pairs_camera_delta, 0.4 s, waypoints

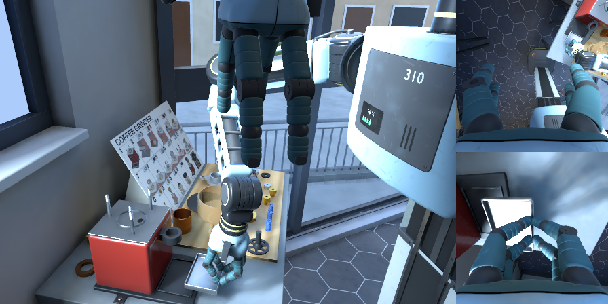R -14 275 739, -18 88 45, 96 26 -12, 0, tips 19 -6 130, 19 6 130, -19 7 131, -19 -5 131. L 25 -30 306, -3 91 42, -17 -42 89, 112, tips 19 66 131, 19 -66 131, -19 -66 131, -19 66 131. Base. Camera 605, 3 -91 -42

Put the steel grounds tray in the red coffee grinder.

R: position x=-62 y=+5 z=+28 rotation rx=+0.9 ry=-0.2 rz=+1.2 thumb thumb_x=+0 thumb_y=+28 thumb_z=-20 index index_x=+0 index_y=-38 index_z=-33 middle middle_x=+0 middle_y=-41 middle_z=-36 ring ring_x=+0 ring_y=+39 ring_z=-36 | L: position x=+0 y=+0 z=+0 rotation rx=-0.1 ry=+0.0 rz=+0.0 | base forward=+0 left=+0 turn_left=+0.0
